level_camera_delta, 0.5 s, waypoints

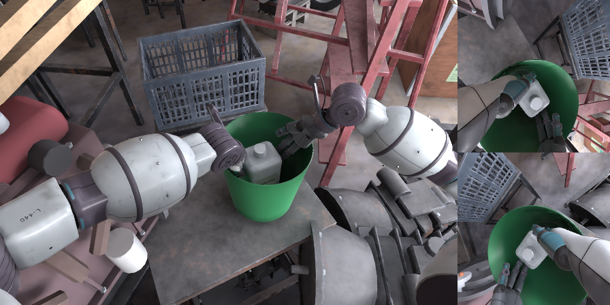R 73 665 535, -90 34 -27, 21 89 41, 32, tips 72 128 92, 38 174 123, 6 187 129. L 62 660 541, 80 34 50, 44 -90 -8, 33, tips 72 -128 92, 38 -174 123, 7 -188 127. Camera 946, -5 78 62, 100 6 0

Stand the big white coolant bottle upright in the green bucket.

R498497498501499500481t501500500i499496504m502476520 L508496498499501500481t500500500i499502503m500531524
